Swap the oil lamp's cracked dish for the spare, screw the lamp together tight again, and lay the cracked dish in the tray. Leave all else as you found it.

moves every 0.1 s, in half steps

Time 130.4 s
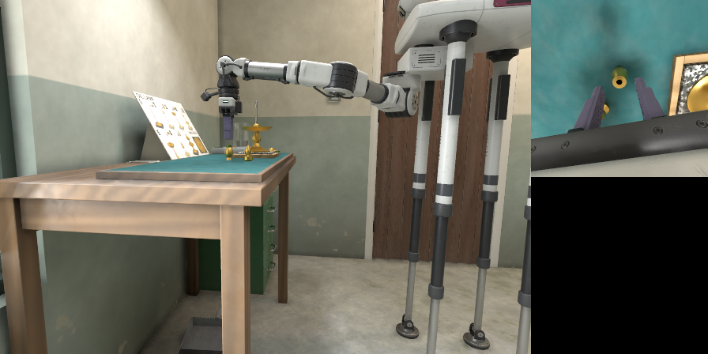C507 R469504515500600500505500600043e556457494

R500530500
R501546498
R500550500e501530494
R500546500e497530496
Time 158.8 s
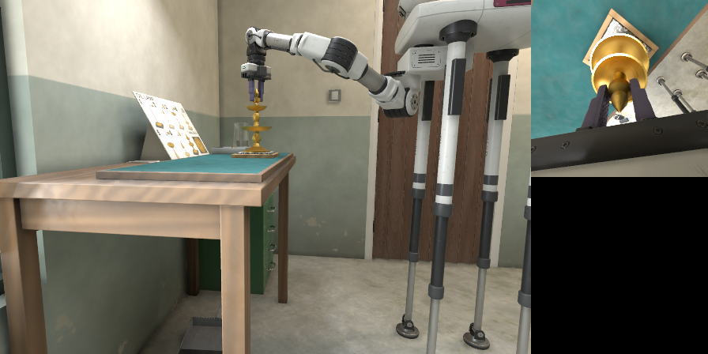C507 R491467556500600500578499563030e557438502

R499502502497604501500e502494501
R500502500497606501500
R500502500499606502500
R500502500500606500500e500502500
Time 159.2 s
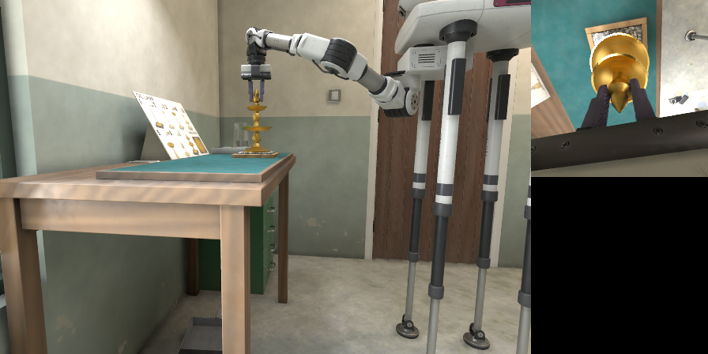C507 R491467556500600500598500482030e556438502

R498502499500604500500e504492500
R497502501499604502500
R497502501499604502500
R497502501499606502500e503494499
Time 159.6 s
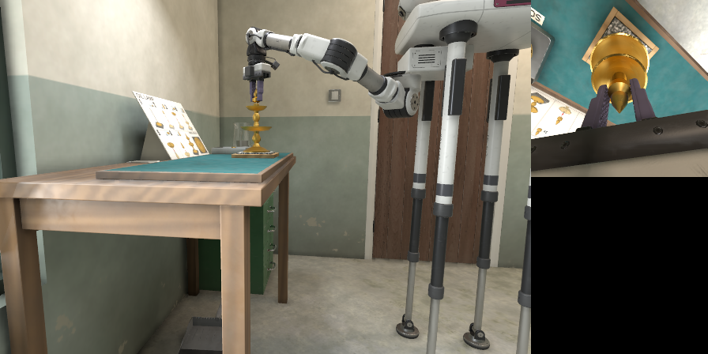C507 R491467556500600500559500419030e556439502

R497502501499606502500
R497502501499604502500
R497502501498604499500
R497502501497606501500
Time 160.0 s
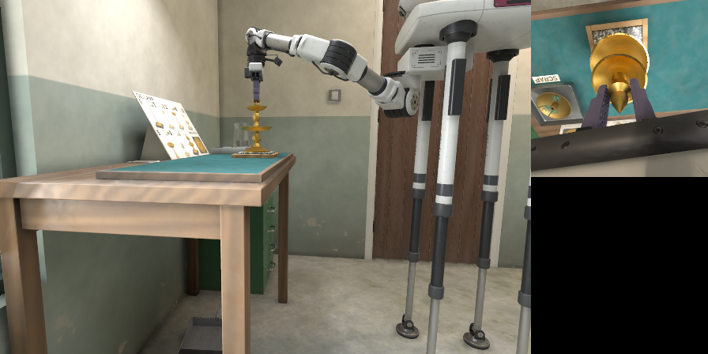C507 R491467556500600500486500401030e556439502

R497502501499600502510
R497502501499566502500
R497502501499530502500
hold
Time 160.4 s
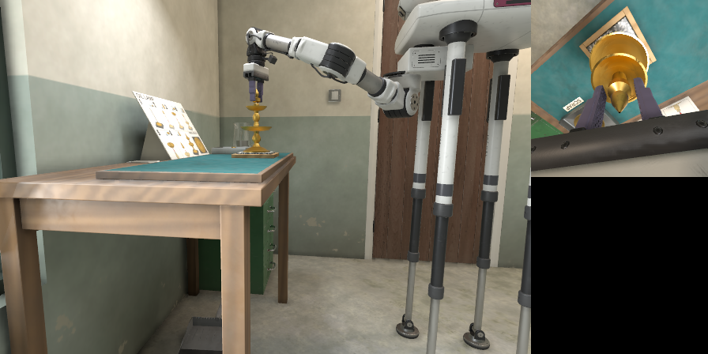C507 R491468556500600500448500415040e555442502

R500500500500502500500
hold
R500500500
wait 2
R500500500500454500500
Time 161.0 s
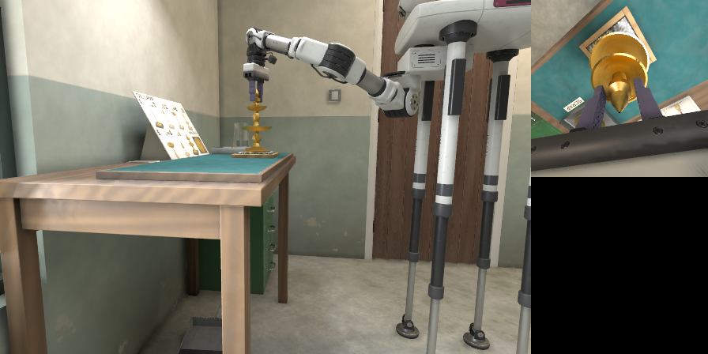C507 R491468556500600500448500415040e555442502

R500500500500408500500
R500500500500388500500
R500500500502388501500e510476499
R500500500502386501500
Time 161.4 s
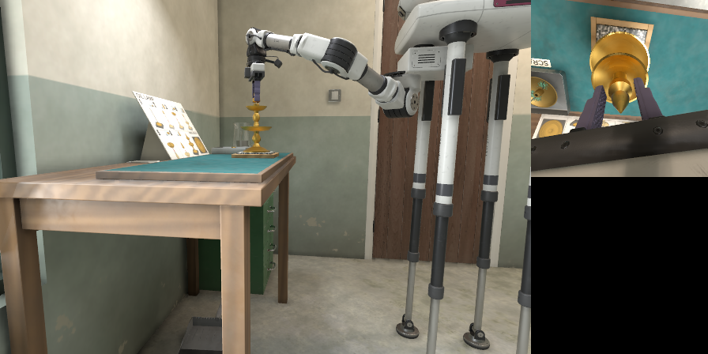C507 R491468556500600500528500404040e556438502

R501500498503386499500
R500500500503388499500
R500500500500388500500
R500498500500388500500
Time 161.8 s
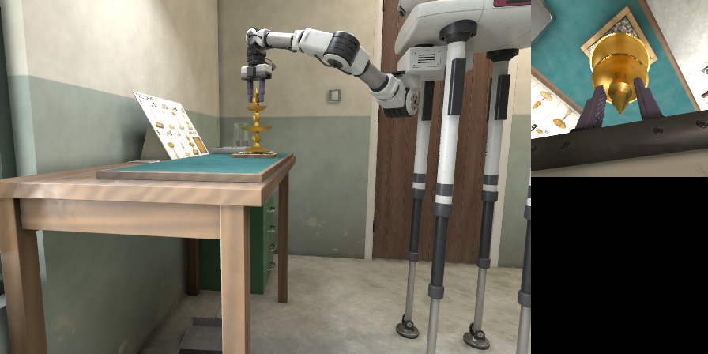C507 R491468556500600500584500446040e558434502

R500500500502386501500
R500500500502386501500
R500500500503388499500
R500500500503388499500e505486503
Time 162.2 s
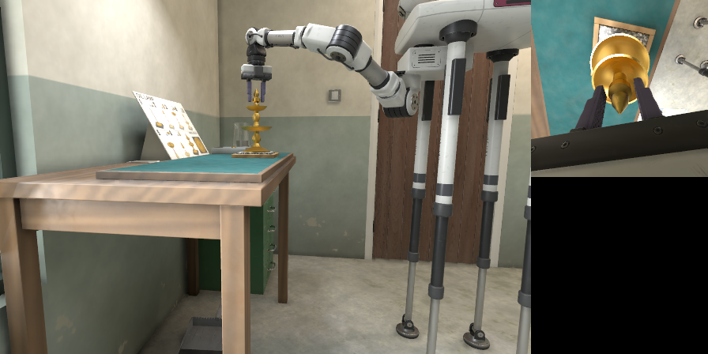C507 R491468556500600500594500535040e561429502

R500500500500386500500e502496501
R500500500500386500500
R502500501500388500500e498504499
R500500500502388501500
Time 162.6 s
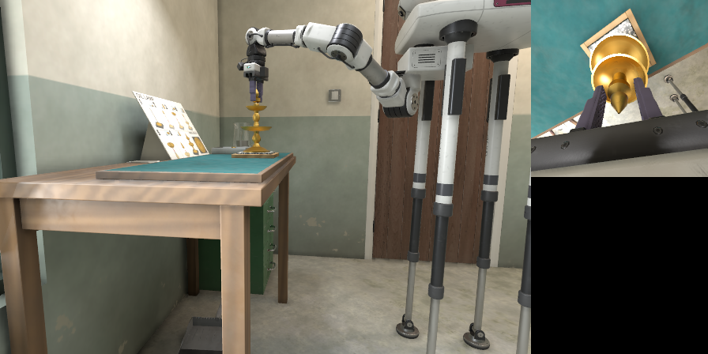C507 R491468556500600500538500592040e561428503

R500502500502388501500e501502498
R500498500500386500500e500500500
R500500500500386500500e500500500
R500500500502388501500e498502499
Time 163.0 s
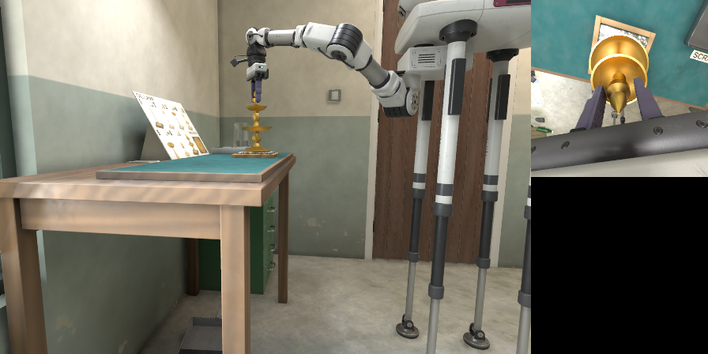C507 R491468556500600500458500591040e561428503

R500500500502388501500
R500500500501388498500e499500502
R500498500500386500500e497502501
R500502500500386500500e500502500
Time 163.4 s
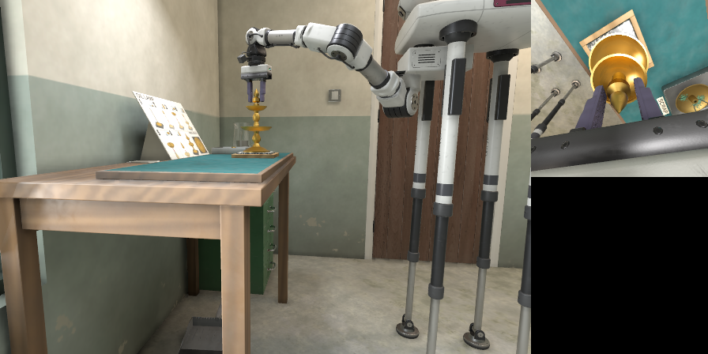C507 R491468556500600500405500531040e561428502

R500500500502388501500e498504499
R500500500502388501500
R500500500500394500500
R500500500500432500500
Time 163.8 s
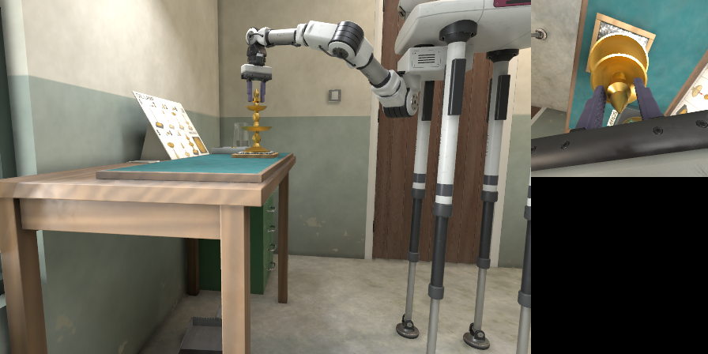C507 R491468556500600499410499456040e562426503

hold
hold
R500500500500500500481
hold
hold
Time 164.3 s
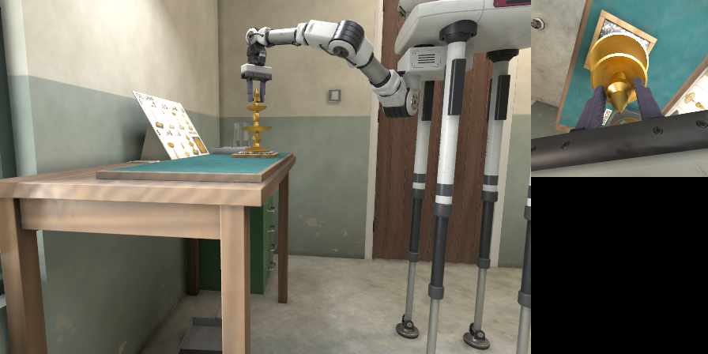C507 R491468556499600500412499452040e562425503

hold
hold
hold
R500500500500508500500
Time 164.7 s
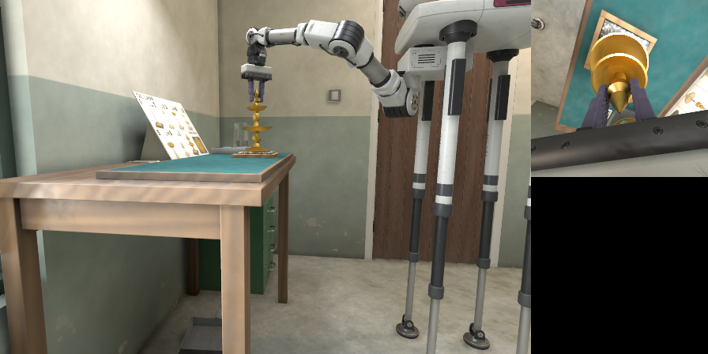C507 R491468556500600500412499453030e562425503

R500500500500546500500
R500500500500586500500
R500500500500608500500
R500500500498612499500e484532496
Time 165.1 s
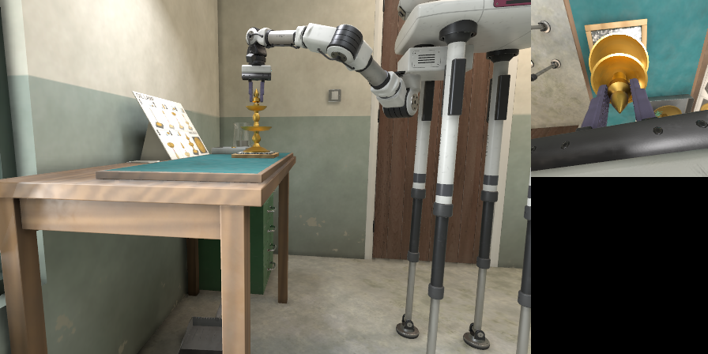C507 R491468556500600500400500502030e561429502

R498500499498612499500
R498500499500612500500
R498500499500612500500
R497500501500612500500
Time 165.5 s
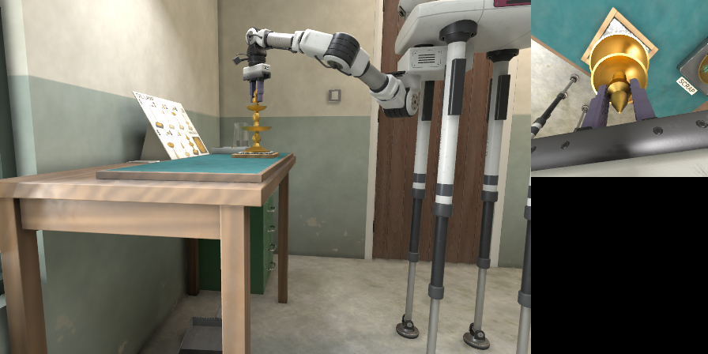C507 R491468556500600501441500581030e558435501

R497500501499612502500
R497500501499612502500
R497500501497612501500
R497500501497612501500e501496503
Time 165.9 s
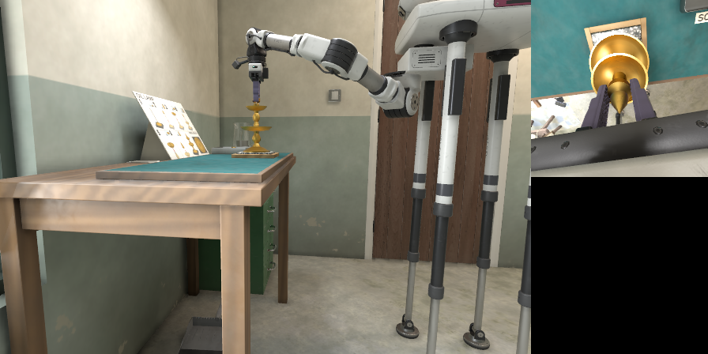C507 R491468556500600500508500600030e557439501

R497500501499612502500
R497500501499612502500
R497500501497614501500e501492503
R497500501497614501500
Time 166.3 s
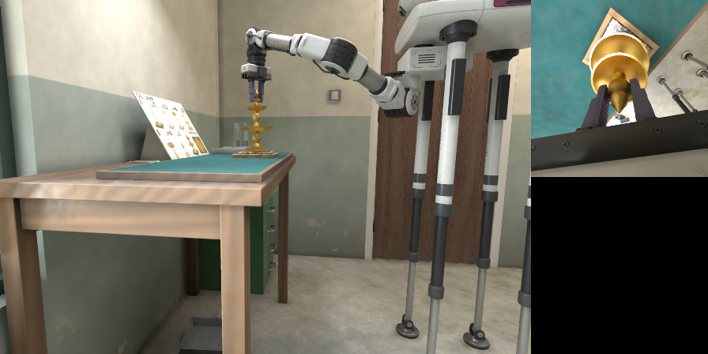C507 R491468556501600500585499553030e557438501

R499500502499612502500
R499500502500612500500e497504501
R499500502499612502500e504488500
R499500502499612502500
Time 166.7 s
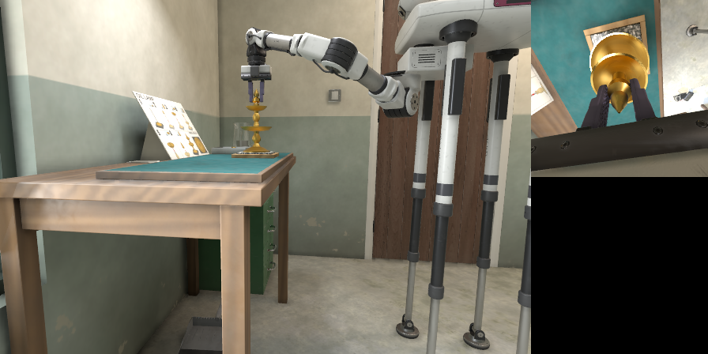C507 R491468556500600500597500475030e557438501

R499500502500612500500
R499500502500614500500e502492501
R499500502499614502500
R499500502499612502500
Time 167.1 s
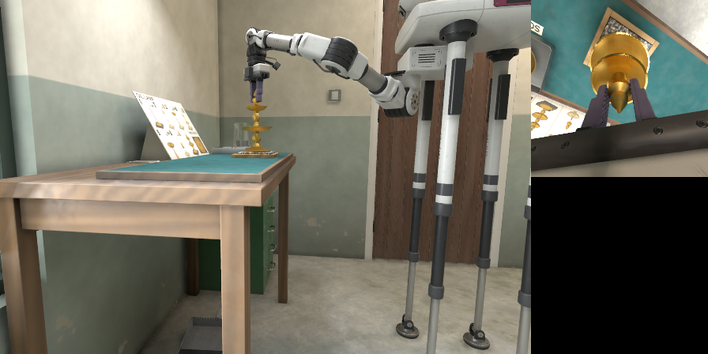C507 R491468556500600500548500412030e557438501

R499500502498612499500e499504502
R501500503498612499500e506488501
R499500502497612501500
R500500500497606501510
